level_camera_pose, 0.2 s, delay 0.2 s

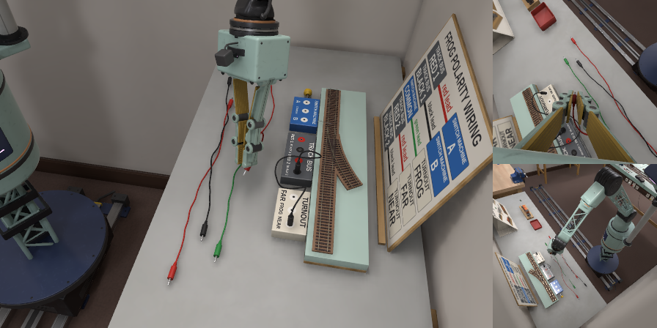R 3 617 610, -5 92 -39, -62 28 73, 10. Base. Camera 1595, 0 73 69, 100 0 0
R501654402495592461438528573010 B500500500

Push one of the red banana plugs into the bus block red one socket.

R504652411507598479459522589000
